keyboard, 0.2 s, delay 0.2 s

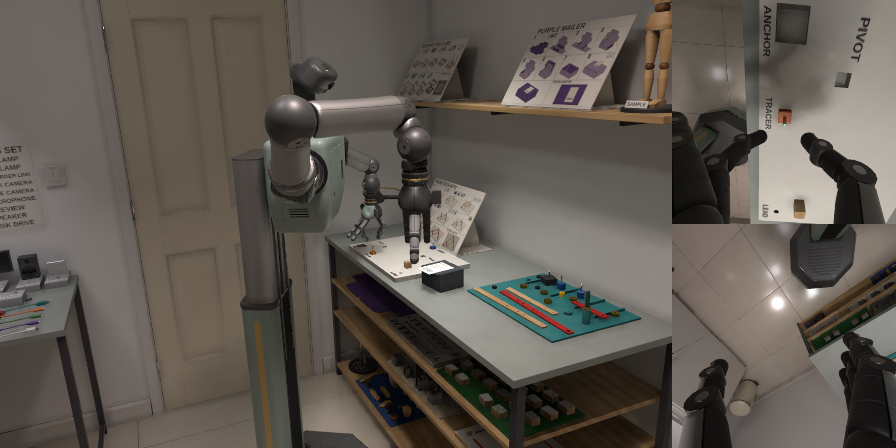R 163 395 1187, 0 100 -1, 19 1 98, 126, tips 0 -75 145, 23 74 147, 0 74 147, -23 74 147. L 121 699 2264, -1 100 0, 94 1 35, 38, tips 0 29 144, 23 -102 129, 0 -27 146, -23 -101 130. Base. Camera 800, -1 27 96, 100 5 0

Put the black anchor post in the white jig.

R> a1 B 11 2 -3.6
